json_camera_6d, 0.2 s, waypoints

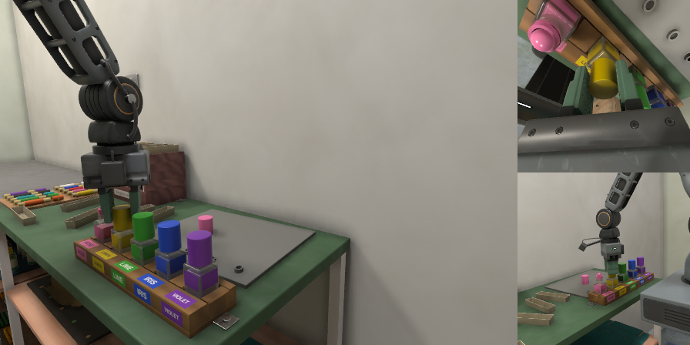R -234 69 506, 1 98 18, 96 -6 26, 30. Base. Camera 250, -1 -98 -18
{"arm": {"position": [-0.234, 0.069, 0.506], "rotation": [-0.267, -0.169, 0.949, 0.964, -0.059, 0.261], "gripper": 0.030}, "base": [0.000, 0.000, 0.000]}

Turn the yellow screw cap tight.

{"arm": {"position": [-0.234, 0.069, 0.506], "rotation": [-0.267, -0.170, 0.949, 0.964, -0.059, 0.261], "gripper": 0.042}, "base": [0.000, 0.000, 0.000]}
